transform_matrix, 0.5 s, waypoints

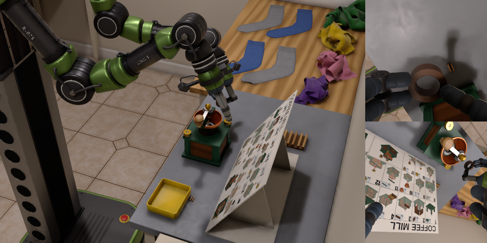R 626 -82 347, 11 44 -89, -61 73 29, 108, tips 0 -63 145, 12 62 146, -12 62 146. L 558 230 99, 1 1 -100, 82 -57 0, 30, tips 0 24 129, 12 -24 130, -12 -23 131. Camera 874 -1087 1116, -26 73 -64, 95 32 -1
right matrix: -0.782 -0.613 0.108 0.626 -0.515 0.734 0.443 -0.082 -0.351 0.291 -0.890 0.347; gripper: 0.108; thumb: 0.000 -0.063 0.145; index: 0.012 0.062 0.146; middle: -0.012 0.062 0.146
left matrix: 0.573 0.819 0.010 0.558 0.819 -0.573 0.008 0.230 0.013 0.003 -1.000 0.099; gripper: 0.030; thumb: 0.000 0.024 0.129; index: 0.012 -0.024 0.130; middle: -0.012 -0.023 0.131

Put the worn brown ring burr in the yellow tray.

right matrix: -0.782 -0.613 0.108 0.626 -0.515 0.735 0.442 -0.082 -0.351 0.290 -0.890 0.347
left matrix: 0.896 0.445 -0.003 0.469 0.445 -0.896 -0.001 0.109 -0.003 0.000 -1.000 0.197; gripper: 0.015; thumb: 0.000 0.014 0.125; index: 0.012 -0.017 0.128; middle: -0.012 -0.015 0.128
